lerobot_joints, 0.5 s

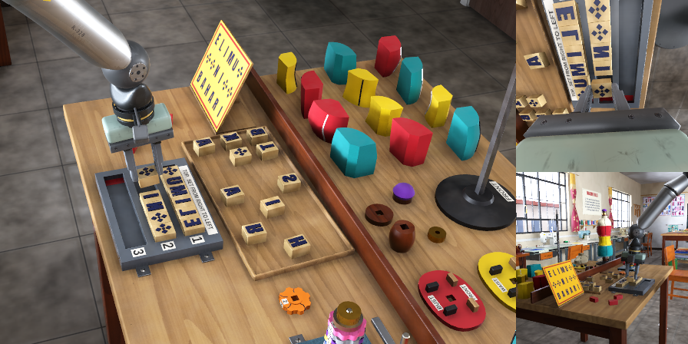R joints -38 26 -13 115 5 34 111, 468 204 848, 10 0 -99, -99 0 -10, 35. Torso joints 446. Base. Camera 277 -789 1643, 30 73 -62, 94 -34 5
{"j1.pos": -37.7, "j2.pos": 25.7, "j3.pos": -13.1, "j4.pos": 115.4, "j5.pos": 5.4, "j6.pos": 34.3, "j7.pos": 111.5, "grip.pos": 32, "t1.pos": 446.4, "forward.pos": 0.0, "left.pos": 0.0, "turn_left.pos": 0.0}

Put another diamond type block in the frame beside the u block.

{"j1.pos": -37.3, "j2.pos": 27.4, "j3.pos": -12.7, "j4.pos": 116.2, "j5.pos": 6.1, "j6.pos": 31.9, "j7.pos": 110.9, "grip.pos": 23, "t1.pos": 446.4, "forward.pos": 0.1, "left.pos": 0.0, "turn_left.pos": 0.0}
